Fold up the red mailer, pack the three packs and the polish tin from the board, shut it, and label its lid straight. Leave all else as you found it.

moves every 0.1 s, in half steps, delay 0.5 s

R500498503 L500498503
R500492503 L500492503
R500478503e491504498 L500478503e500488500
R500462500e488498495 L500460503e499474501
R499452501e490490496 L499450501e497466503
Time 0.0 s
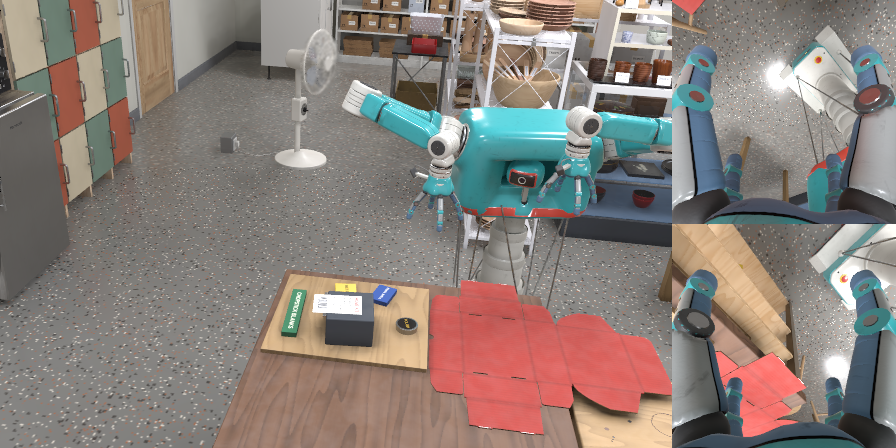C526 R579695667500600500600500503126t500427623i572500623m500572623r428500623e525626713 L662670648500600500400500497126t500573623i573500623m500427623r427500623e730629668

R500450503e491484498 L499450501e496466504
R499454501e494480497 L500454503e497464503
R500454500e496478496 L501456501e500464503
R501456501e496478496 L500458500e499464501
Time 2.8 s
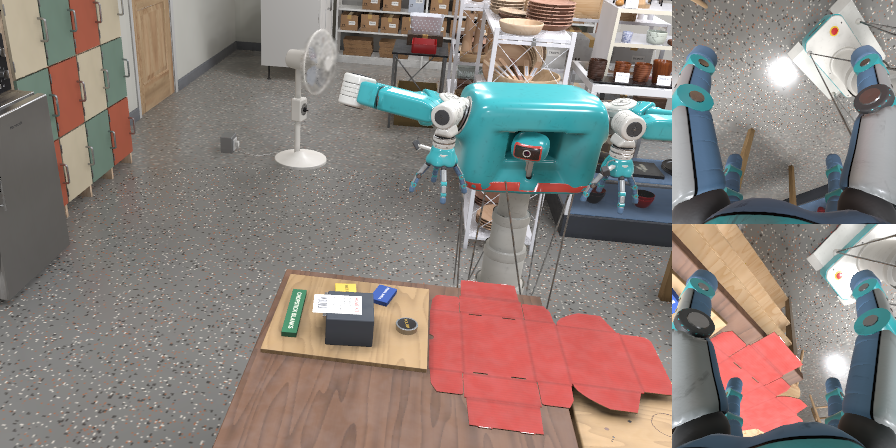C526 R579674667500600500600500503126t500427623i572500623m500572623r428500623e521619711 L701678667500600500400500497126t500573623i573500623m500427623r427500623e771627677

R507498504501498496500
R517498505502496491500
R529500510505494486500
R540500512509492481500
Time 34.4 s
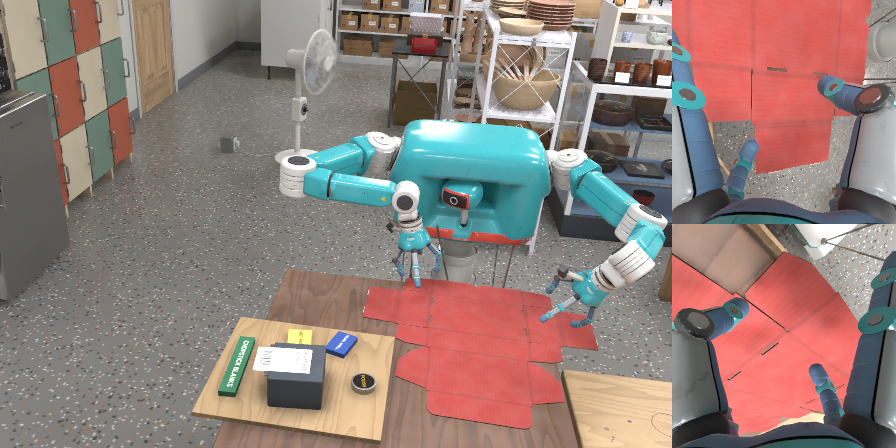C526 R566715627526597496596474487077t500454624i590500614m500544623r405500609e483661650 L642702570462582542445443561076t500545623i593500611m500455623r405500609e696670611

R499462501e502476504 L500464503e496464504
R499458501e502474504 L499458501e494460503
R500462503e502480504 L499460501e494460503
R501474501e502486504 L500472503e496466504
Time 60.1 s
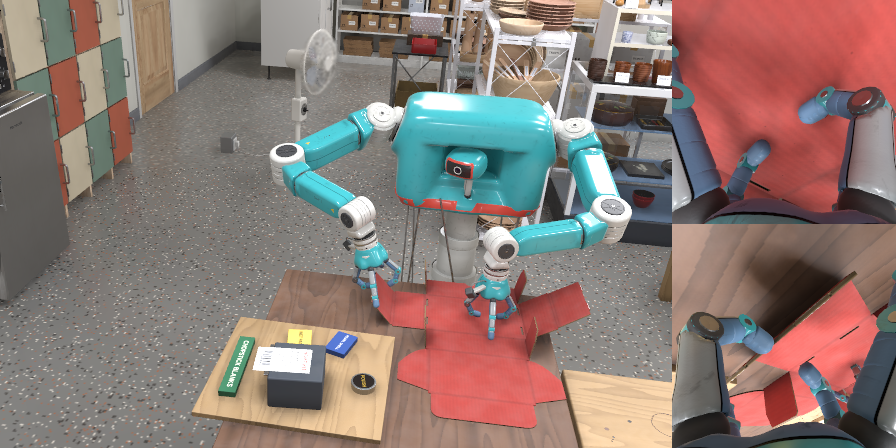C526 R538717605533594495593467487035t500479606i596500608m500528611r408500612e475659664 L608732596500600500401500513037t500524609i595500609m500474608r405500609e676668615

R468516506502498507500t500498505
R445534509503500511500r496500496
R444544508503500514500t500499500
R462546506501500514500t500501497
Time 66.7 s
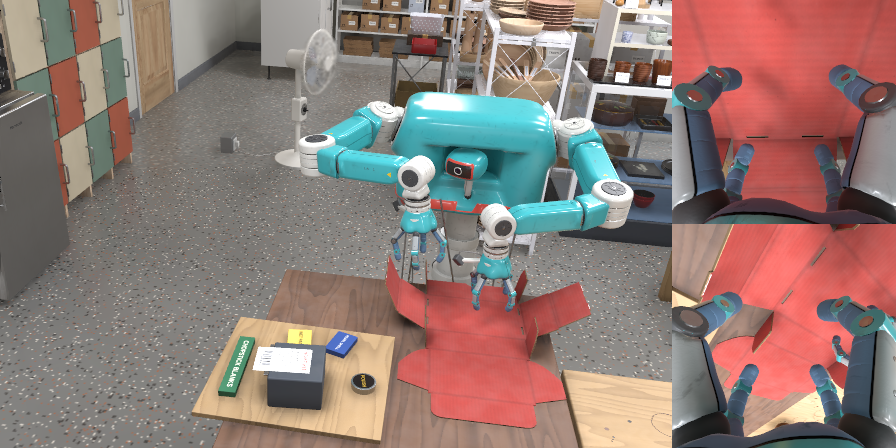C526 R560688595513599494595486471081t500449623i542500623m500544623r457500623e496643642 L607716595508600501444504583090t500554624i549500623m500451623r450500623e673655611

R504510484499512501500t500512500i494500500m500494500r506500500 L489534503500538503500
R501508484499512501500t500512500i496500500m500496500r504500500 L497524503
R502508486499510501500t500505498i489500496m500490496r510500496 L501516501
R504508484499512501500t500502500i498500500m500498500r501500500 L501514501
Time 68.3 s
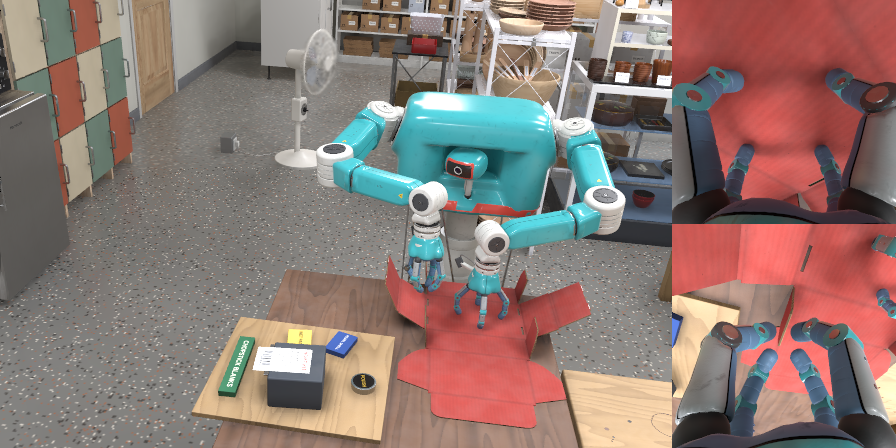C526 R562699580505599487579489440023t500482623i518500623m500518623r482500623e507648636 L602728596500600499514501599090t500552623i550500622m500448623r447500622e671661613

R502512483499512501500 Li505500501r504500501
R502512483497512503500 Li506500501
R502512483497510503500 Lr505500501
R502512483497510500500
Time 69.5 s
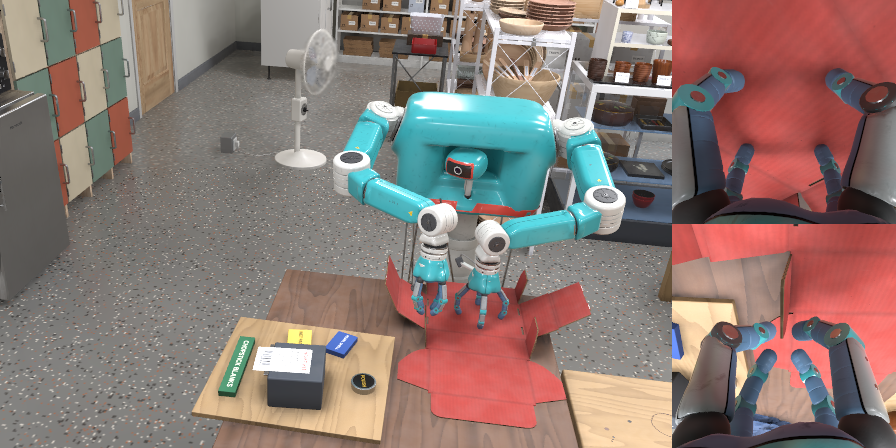C526 R563708569498599483561488422024t500481623i518500623m500518623r481500623e518652633 L602728596500600499514501599091t500552623i550500623m500448624r447500623e671661613

R499500499
R498500496 Li508500500
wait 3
R499520501t500501500i499500500m500499500r501500500e499504501 Li509500500
R497540503501500499500t500504500i496500500m500496500r504500500
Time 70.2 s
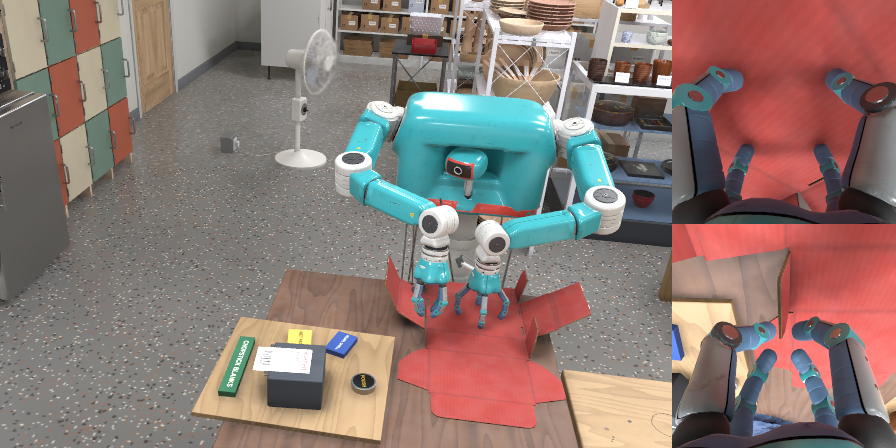C526 R563708568497598482560488421024t500481623i518500623m500518623r481500623e518652633 L602728596500600500514500599090t500552623i551500623m500448623r448500623e671661613

R499536501t500505500i495500500m500495500r505500500
R500522500t500505500i495500500m500495500r505500500
R500510500t500505500i495500500m500495500r505500500
R500504500t500505500i495500500m500495500r505500500
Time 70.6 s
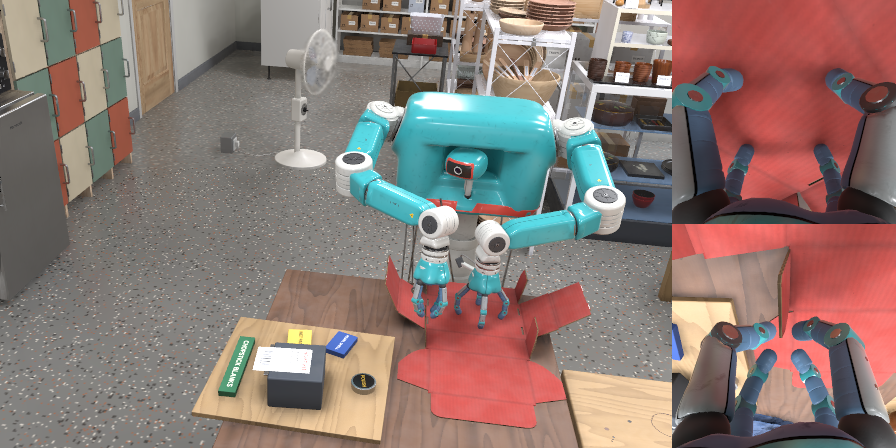C526 R563709568497598482561488421024t500482623i518500623m500518623r481500623e518652633 L602728596500600500514500599090t500552623i551500623m500448623r448500623e671661613

Rt500505500i495500500m500495500r506500500
Rt500505500i495500500m500495500r506500500
R499500499t500501499i499500499m500499499r503500499
R499500499t500505497i493500496m500493496r507500496
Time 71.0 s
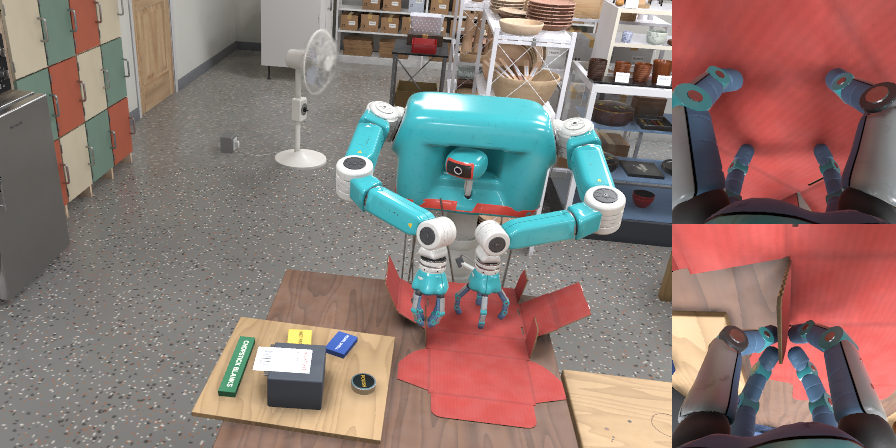C526 R563715568498599483560488421013t500487623i514500623m500514623r486500623e519655633 L602728596500600500514500599090t500552623i551500623m500448623r448500623e671661613

R500498500t500509494i487500492m500488492r512500492
R500496503t500511494i484500491m500485491r515500491 Li509500500
R500492506501500499500r514500491
R500488511504500498500
R502482521506500500500
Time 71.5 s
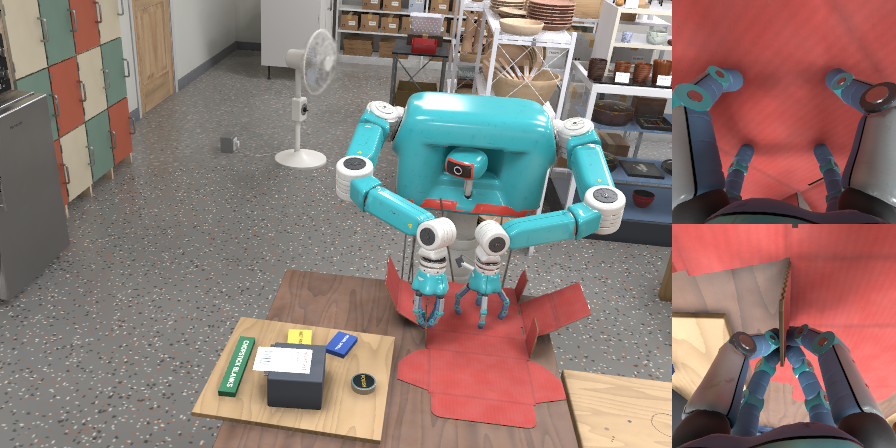C526 R563716568498599483560488421006t500491624i510500624m500510624r491500624e519655633 L602728596500600500514500599090t500552623i551500623m500448623r448500623e671661613

R505478529507500498500i486500492
R506480535508500500500
R507482537508500500500
R509484538510500498500 Li506500501
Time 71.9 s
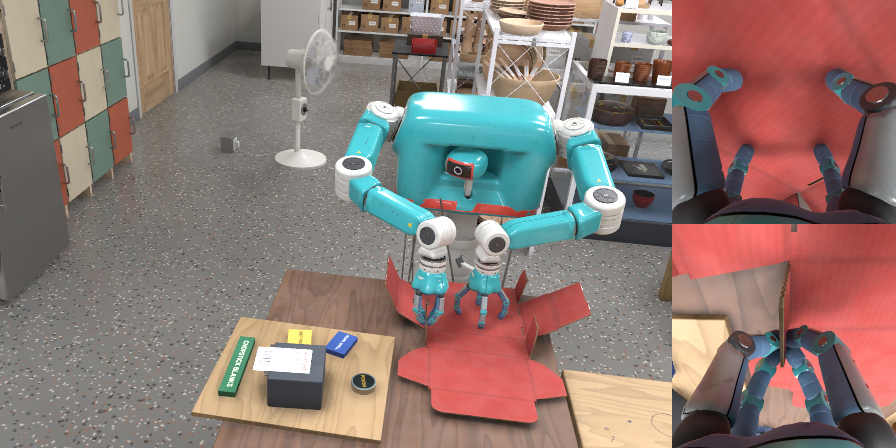C526 R563715569498599484560488421003t500492623i509500623m500509622r492500623e518655634 L602728596500600500514500599090t500552623i552500623m500448623r448500623e671661613

R510490539510500498500
R510496542510500498500 Li503500501
R510500542510500498500 Lr503500501
R509508541511500497500i486500491m500488493 Li502500501
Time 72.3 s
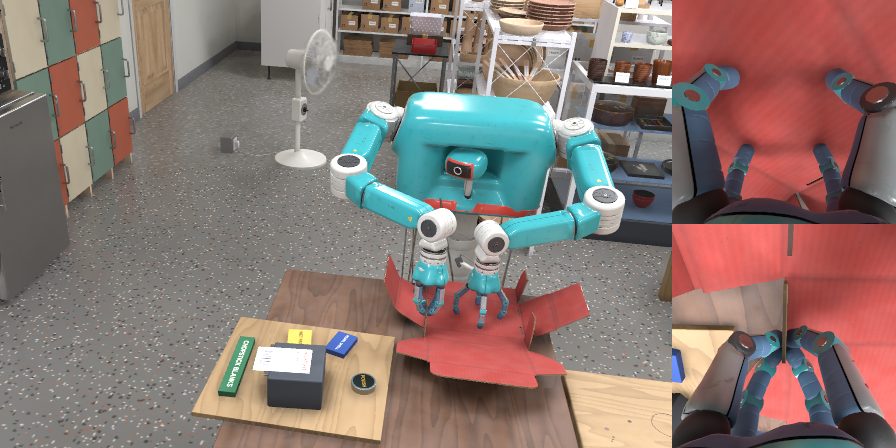C526 R564712576498599488560492421003t500492623i508500623m500508622r492500622e515654634 L602728597501600500514500599090t500552623i555500623m500448623r449500623e670661613

R509514541511500497500 Li501500501
R509518541 Li500500501r502500501
R510522536506498500500e492510506
R507518522e497506503 Li499500501e500518506
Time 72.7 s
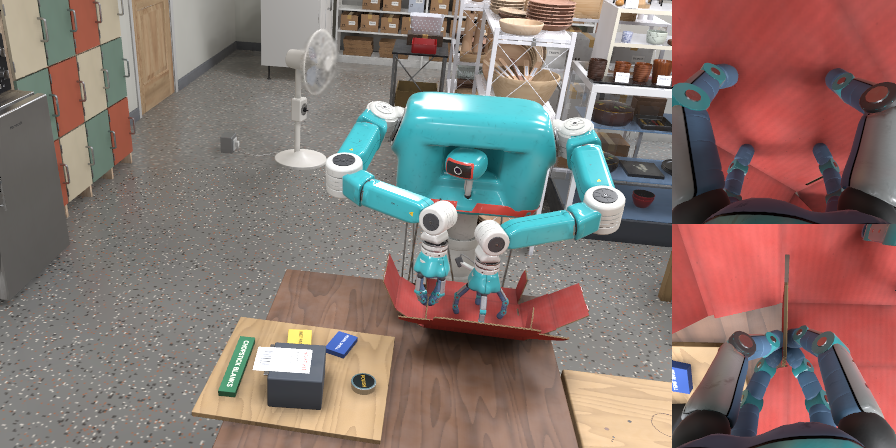C526 R565710584499600494560496420002t500493623i508500623m500508622r492500622e512654635 L602728597500600500514500599090t500552623i556500623m500448623r450500623e670661613

Rm500489495r513500493 Li498500500
R502508504 Li498500500r502500501
Li497500501
R503508506
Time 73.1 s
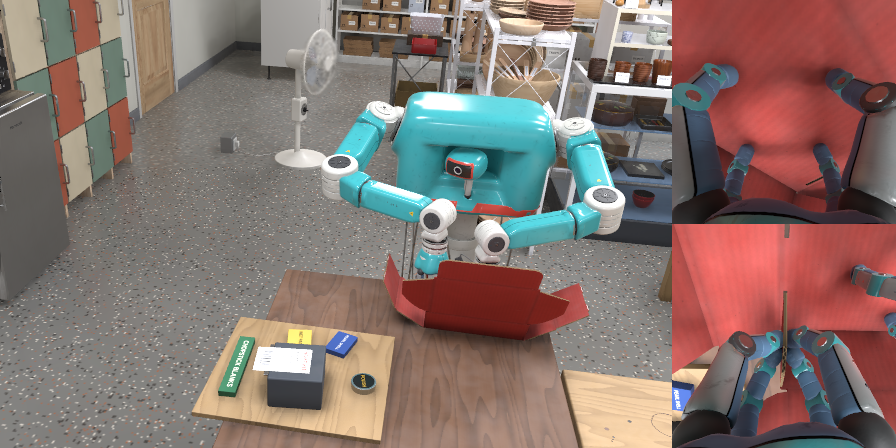C526 R567713591500600498560499420002t500493623i508500623m500507621r492500622e510656636 L602728597500600500514500599090t500552623i555500623m500448623r449500623e671661613

R505518515 Li496500501
R505528524
R504528522 Li495500501
R502522513 Lr502500502
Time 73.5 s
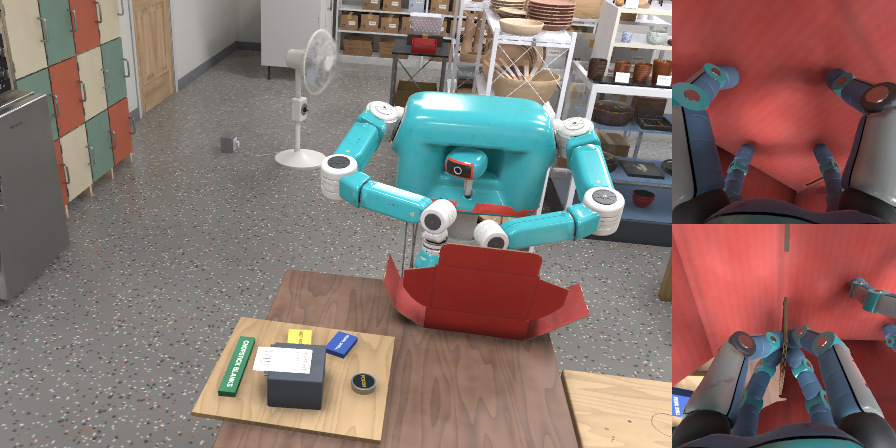C526 R567713593500600499560499420001t500493623i508500623m500507622r492500622e509656637 L602728597500600500514500599090t500552623i555500623m500448623r448500623e670662613

R501506499 Li494500501
R499488483
R496478469
R494476462 Li493500501
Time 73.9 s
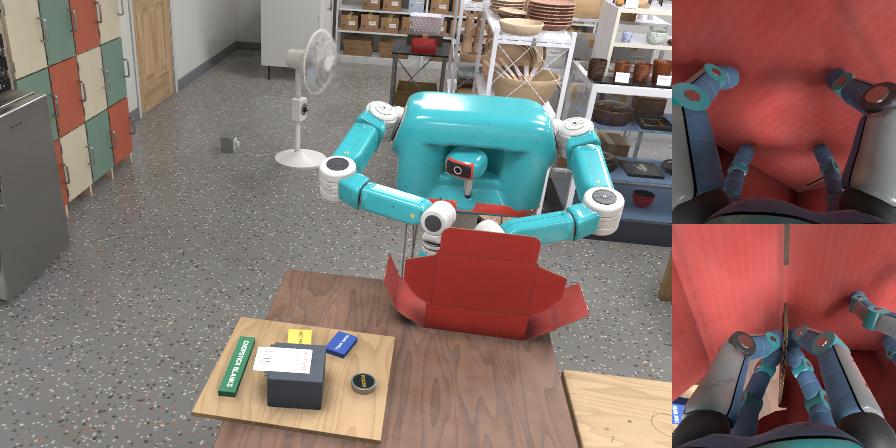C526 R568716596500600499560499420001t500493623i508500623m500507622r492500622e509657637 L602728597500600500514500599090t500552623i554500623m500448623r448500623e670662613

R492478455497500500500
R492482452492500500500t500507496i489499494m500492496r510499495 Lr503500501
R494488459492500500500t500503498i496500498m500497498r504500498 Li492500501
R496490466493500502500t500499500i501500500m500500499r499500500 Li492500502
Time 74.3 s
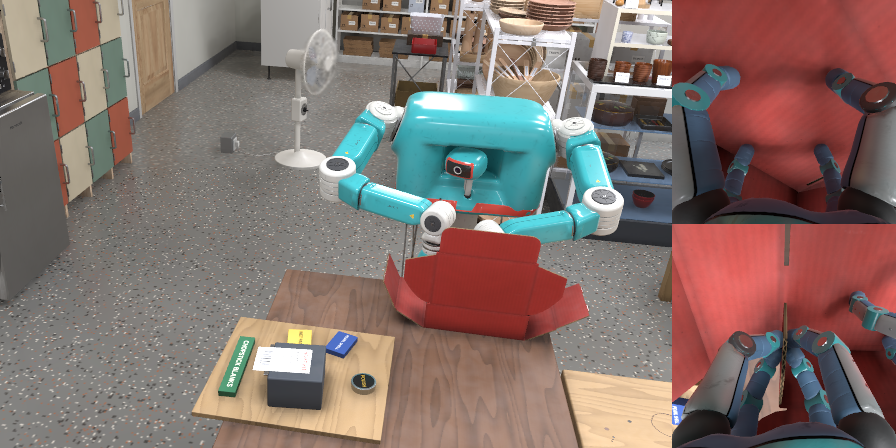C526 R568715595500600499560500420002t500493623i508500623m500507622r492500622e509657637 L601728597501600499514500599090t500552623i554500623m500448623r448500623e670662613

R496484478t500498500i502500500m500502499r498500499
R500474489497500500500t500497500i503500500m500503500r497500500 Li491500502r504500501
R500458494497500500500t500497499i504500499m500504499r497500499
R500450506t500491500i509500500m500508500r492500500 Li491500501
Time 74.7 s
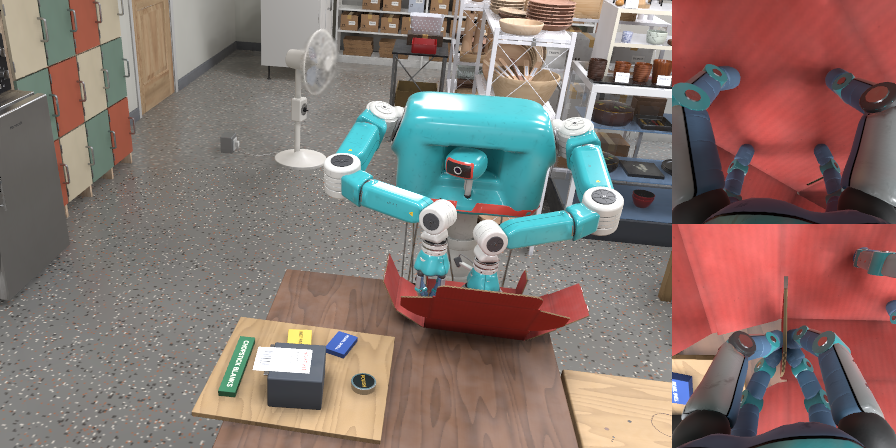C526 R566711586500600497560497420002t500492623i508500622m500508623r491500623e511654636 L601728597501600500514500599090t500552623i554500623m500448623r448500623e670662613

R504470539501500501500t500493500i507500501r493500500e479484505
R510496577504500501500m500505501r495500500e467500513 Li490500501
R511510594r498500500e464510516 Lr505500501
R512512596503500500500e465512517
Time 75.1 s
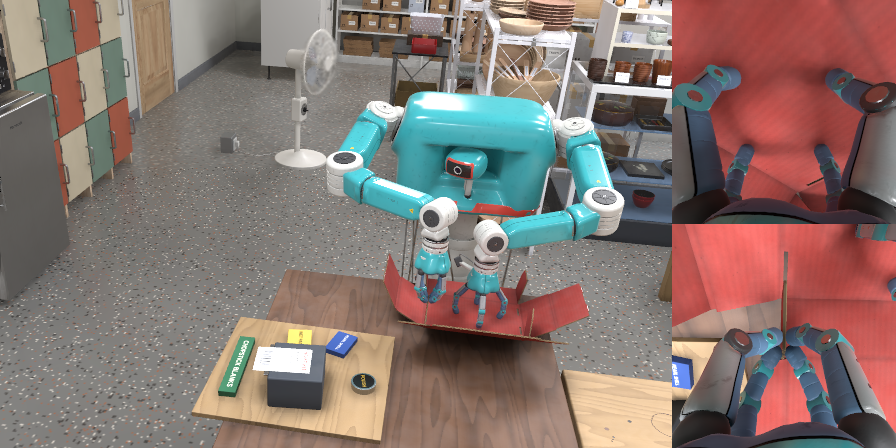C526 R566707582500600494560495420009t500489623i511500623m500511623r488500623e513652635 L601728597500600500514500599090t500552623i553500623m500448623r447500623e670662613

R514512594506500500500e474512514 Li490500500
R514514594 Li489500500
R512514593504500498500 Lr506500501
R512512593504500498500
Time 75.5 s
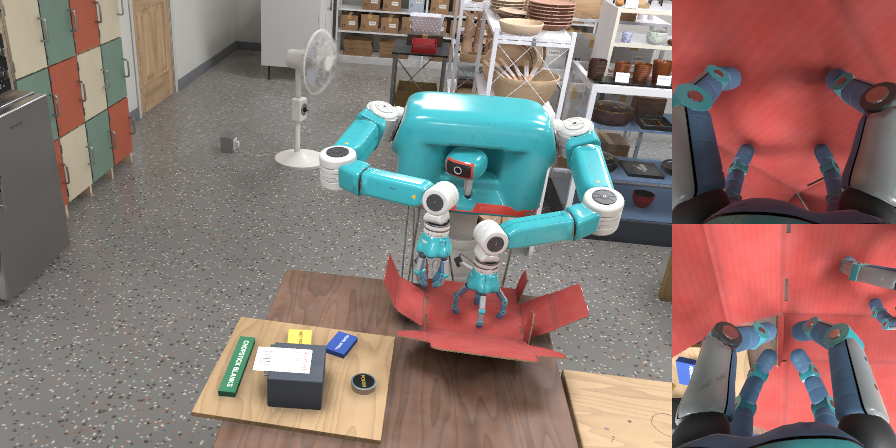C526 R567702593499600495560496420023t500482623i518500623m500518623r482500623e508649636 L601728597500600500514500599090t500552623i553500623m500448623r447500623e670662613

R512514593504500498500
R512516587504500498500
R506510552504500498500 Li488500501r507500501
R502502515
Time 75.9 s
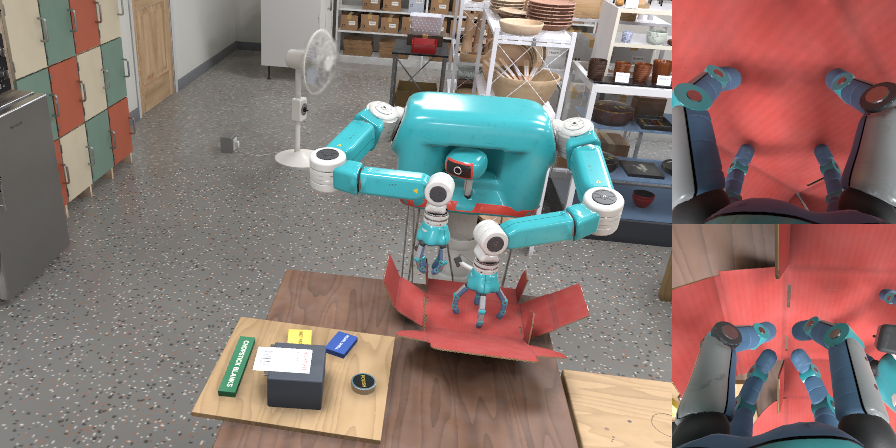C526 R570705615499600497560498420023t500482623i519500623m500518623r481500623e502652639 L601728597500600500514500599090t500552623i553500623m500448623r447500623e670662613

hold
hold
Li487500501
Lr508500501
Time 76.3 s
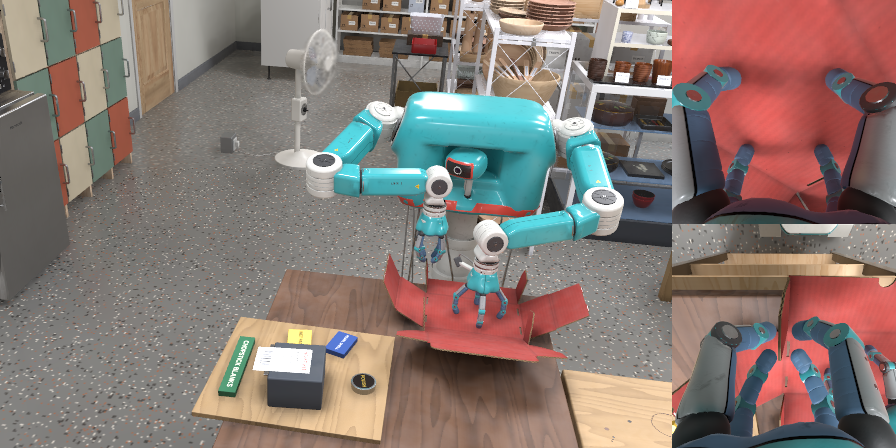C526 R572708634500600499560499420023t500482623i519500623m500518623r481500623e500656641 L601728597500600500514500599090t500552623i553500623m500448623r447500623e670662613

R501498499
hold
Li486500500
hold
Lr509500501
R501502499i499500500m500499500 Li487500501
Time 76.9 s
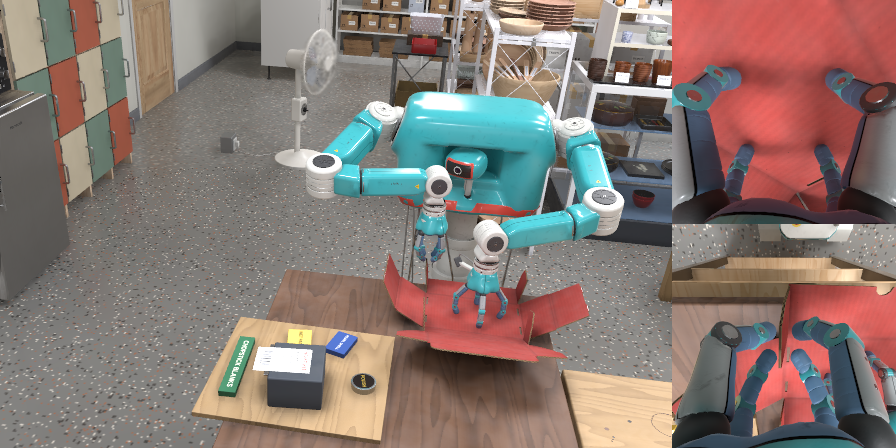C526 R572708635500600500560500420023t500482623i519500623m500518623r481500623e500657642 L601728597500600500514500599090t500552623i553500623m500448623r447500623e670662613

R500520506500504500500t500501500r501500500
R499536510500506500500t500504500i495500500m500496500r503500500
R499532507t500505500i495500500m500495500r504500500
R500520503t500505500i494500500m500495500r504500500 Li488500501r509500501
R501510499t500505500i494500500m500495500r505500500
Rt500505500i494500500m500495500r505500500
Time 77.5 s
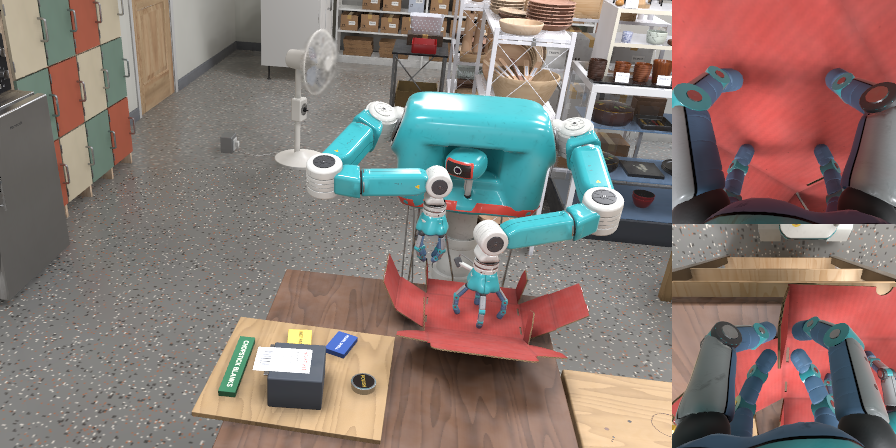C526 R572709635500600500560499420023t500482623i518500623m500518623r481500623e500657641 L601728597500600500514500599090t500552623i551500623m500448623r448500623e670662613

Rt500505500i494500499m500495500r505500500
Rt500500499m500495500r505500500 Lr510500501
Rt500499499i499500499m500499499r505500500 Li489500501
Rt500504498i494500497m500495497r504500498
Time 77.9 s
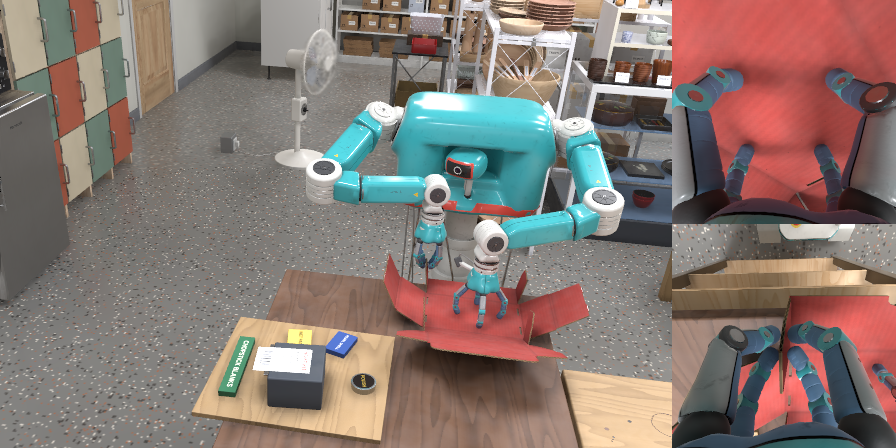C526 R572715636500600500558500418013t500487623i513500624m500513623r485500623e500661643 L601728597500600500514500599090t500552623i551500623m500448623r447500623e670662613

R500498497t500509496i489500494m500490494r509500494
R500496494t500512495i484500491m500485492r514500491
R498492490i484500490m500485491r514500491
R497488486t500510495
R498484476i484500491 Li489500501r511500501
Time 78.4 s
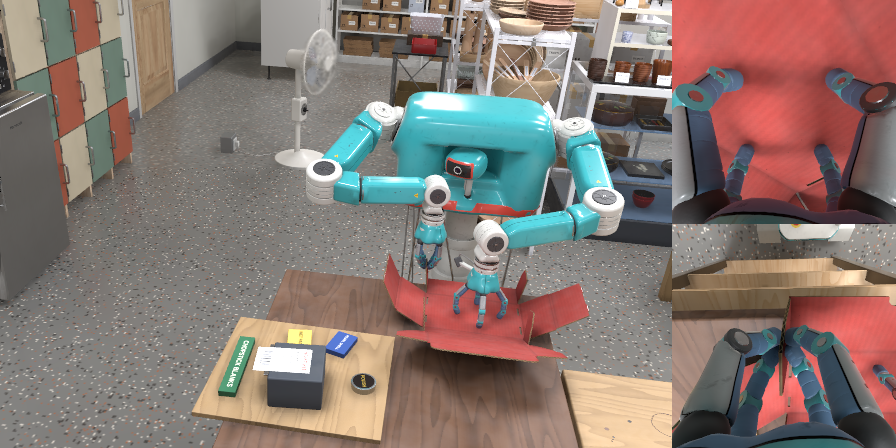C526 R572716636500600500558499418007t500489623i510500624m500510624r490500624e500662643 L601728597500600500514500599090t500552623i551500623m500448623r447500623e670662613

R496480466
R496480461
R494484459 Li489500501
R495486458
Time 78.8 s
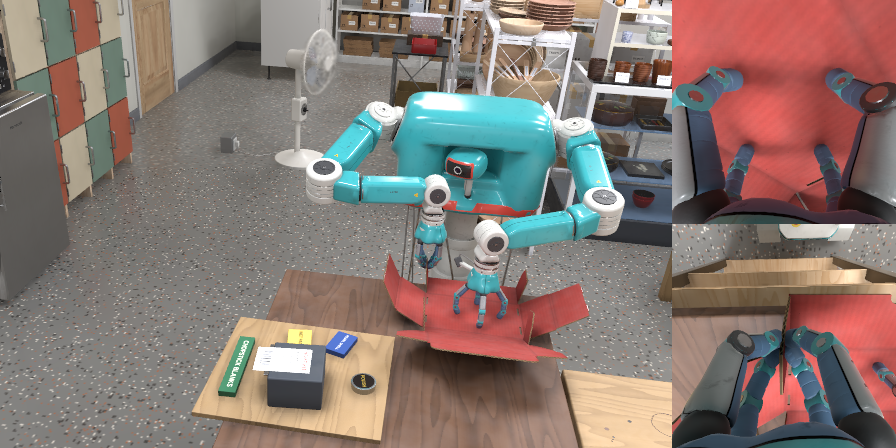C526 R572715635501600500558500419003t500492623i508500623m500508623r491500623e500661643 L601728597500600500514500599090t500552623i551500623m500448623r448500623e670662613

R495488455 Li492500501r507500501
R495492455 Lr505500501
R495500455r512500493 Li494500500r504500501
R495508455499502501500 Li495500500
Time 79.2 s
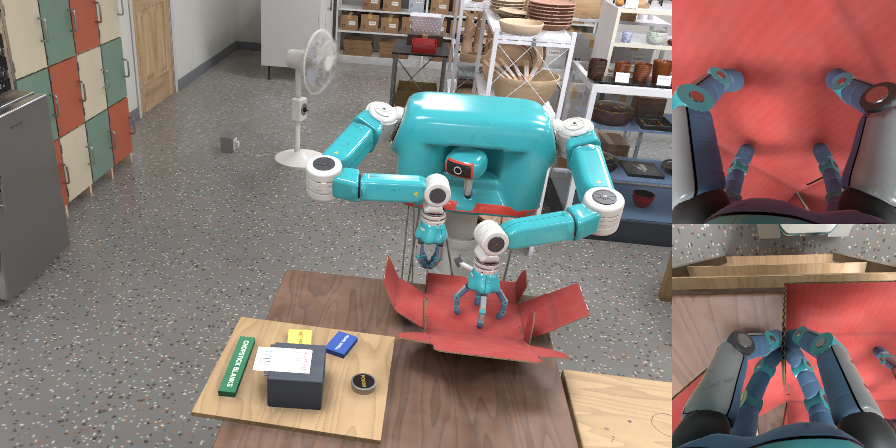C526 R571712629500600501558500419003t500492623i508500623m500508623r492500622e500659642 L601728596500600499513501599090t500552623i550500623m500448623r451500623e670662613

R497514456 Li496500500r503500501
R497520459 Lr502500501
R496526463 Li497500501r501500501
R496530466 Li498500501r500500501
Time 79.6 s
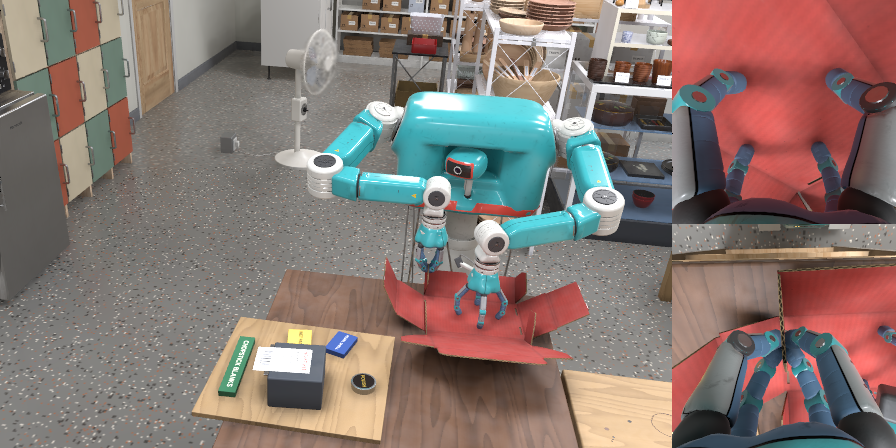C526 R570710621500600501558500419003t500492623i507500623m500508623r492500622e500657641 L602728596500600499514501599091t500552623i548500623m500448623r452500623e670662613

R497534470 L509514502t500495500i495500500m500505500r503500500
R499532480 L521492501500502500500i494500500m500506500r506500500
R500526492 L534464499496504502500t500492500i487500499m500512500r511500499
R500516500i487500492m501485491r511500493 L538440494490506502500t500488499i483500498m500517499r516500498
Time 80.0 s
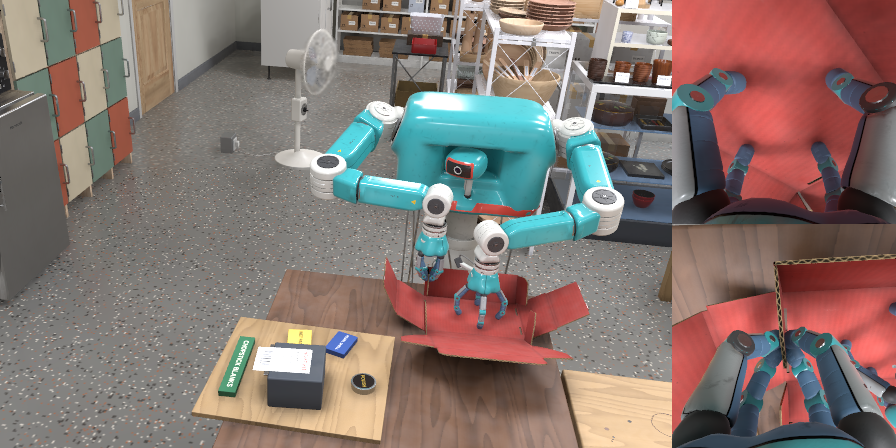C526 R569712612500600501558501418003t500492623i507500623m500508623r492500622e503657640 L602728596500600499514501599090t500552623i548500623m500448623r452500623e670662613

L539434496489508500500t500501500i504500500m500499500r496500500
L545440495489508500500t500504500
L551444495487508502500r489500501
L554448495486506503500
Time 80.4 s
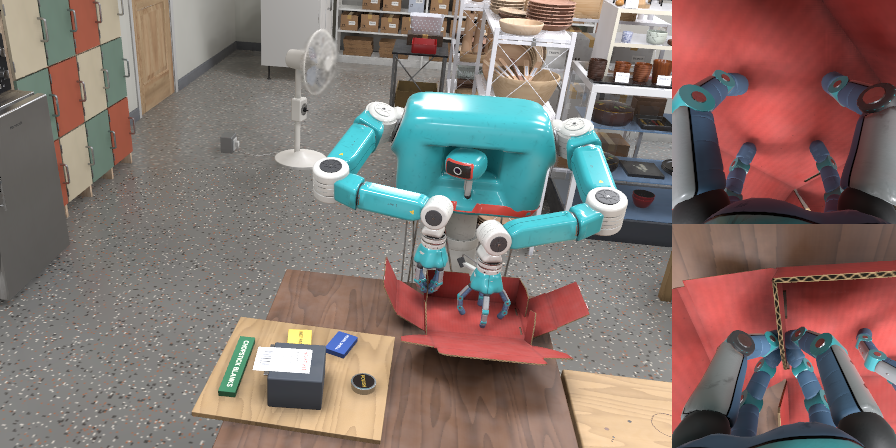C526 R569717606500600500558500418003t500492623i507500623m500508623r492500622e504659639 L604727596500600499515501599082t500548623i545500623m500453623r456500623e672661613

L558454496486502503500
L559458498487496502500
L557462498489490503500
L535476500493492502500
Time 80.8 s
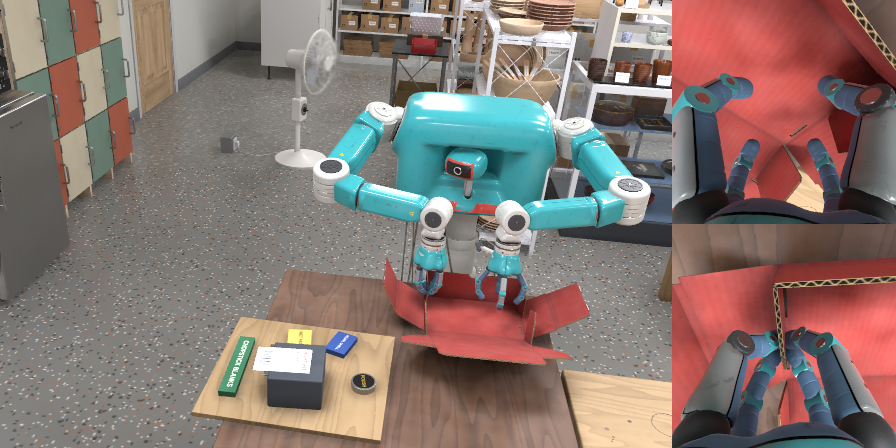C526 R569717605500600500558500418003t500492623i507500622m500508623r492500622e505659640 L614714594499599490520510597076t500546623i544500623m500456623r457500623e683653611

Ri487500493m501485491r511500494 L513492501
Rm501484491
Rm501484491
Rm501484491
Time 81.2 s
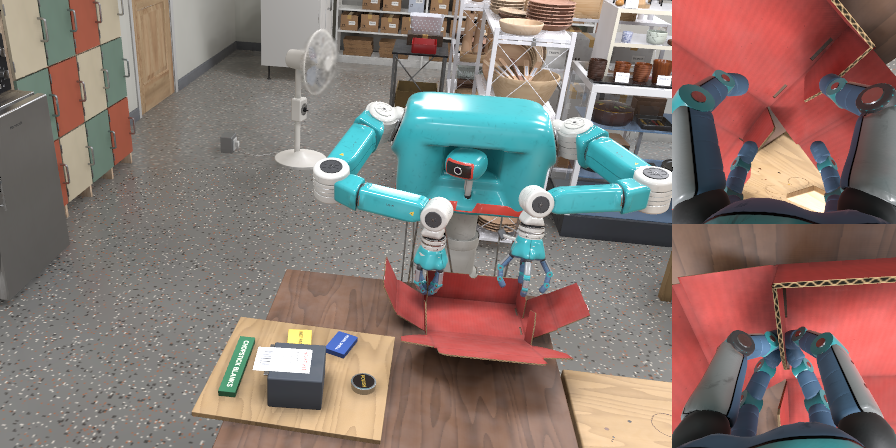C526 R569717605500600500558500418003t500492623i507500622m500508623r492500622e505659640 L626704593497598480520521596079t500546623i546500623m500454623r453500623e698646613

Rt500512493i483500490m501480487r515500491 L499500501500498500500
Rt500520486i473500479m501470475r525500481 L494514503500492500500
Rt500525480i466500470m501464466r532500472 L492528506500488500500
Ri466500469m501464465 L493526505
